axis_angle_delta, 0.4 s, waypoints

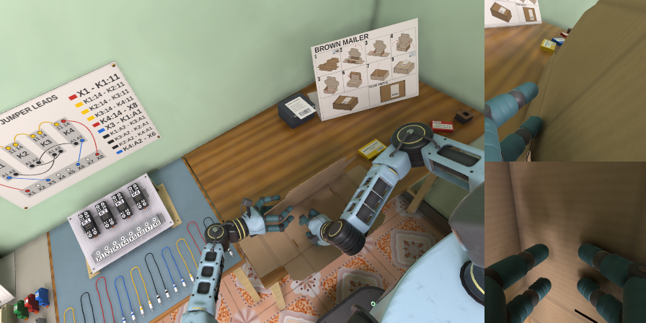R 389 35 27, 59 0 -81, -81 0 -59, 26, tips 19 -22 131, 19 19 130, -19 19 130, -19 -22 131. L 452 91 115, -4 -98 -21, -94 -3 33, 48, tips 19 32 131, 19 -32 131, -19 -30 131, -19 32 131. Base. Camera 105 281 888, 59 -18 -79, -50 -85 -18

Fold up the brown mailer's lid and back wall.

right position: 0.1 -0.1 -0.6; rotation: -0.72 0.28 -0.63 0.2; gripper: 4.2; thumb: 0.0 0.0 0.0; index: 0.0 1.7 0.3; middle: 0.0 1.7 0.3; ring: 0.0 0.0 0.0
left position: -2.8 -0.2 -1.3; rotation: 0.00 -0.93 0.38 9.6; gripper: 4.8; thumb: 0.0 0.0 0.0; index: 0.0 0.0 0.1; middle: 0.0 0.5 -0.1; ring: 0.0 0.0 0.1
